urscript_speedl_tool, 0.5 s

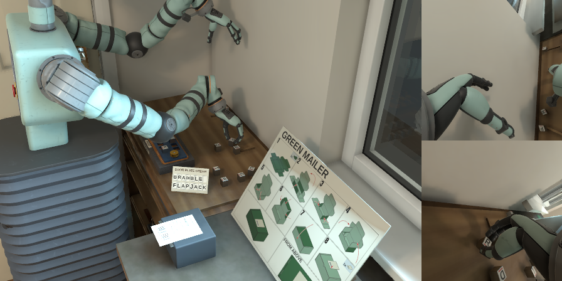R 71 892 1377, 0 100 -1, 84 0 -54, 20, tips 13 24 105, 20 57 105, 5 57 105. L 41 598 1530, 11 98 18, -97 7 21, 81, tips 12 10 103, 20 -89 104, 5 -89 105. Base. Camera 933, 0 55 84, 100 0 0

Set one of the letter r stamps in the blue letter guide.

speedl(in_tool([0.000, 0.000, 0.005, 0.01, 0.01, 0.00]), a=5) # right
rq_move(252) # right
set_thumb([0.002, 0.020, -0.005]) # right
set_index([-0.001, -0.011, -0.001]) # right
set_middle([0.000, -0.011, -0.003]) # right
speedl(in_tool([0.000, 0.000, 0.000, 0.00, 0.00, 0.00]), a=5) # left
rq_move(0) # left
set_thumb([0.000, 0.000, 0.000]) # left
set_index([0.000, 0.000, 0.000]) # left
set_middle([0.000, 0.000, 0.000]) # left
set_base([0.000, 0.000, 0.000])
